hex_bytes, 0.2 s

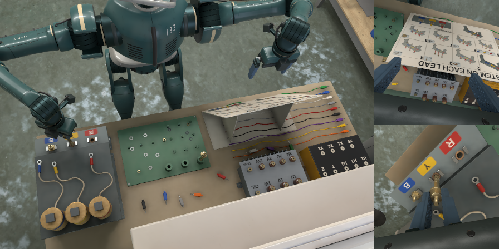R -317 999 361, 0 100 0, 96 0 -26, 16. L 366 806 543, 0 100 0, 97 0 25, 110. Base. Camera 1987, 11 92 38, 99 -11 0

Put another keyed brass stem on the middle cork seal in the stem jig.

7FD80085F800800800EA1800800800800800800000800800800
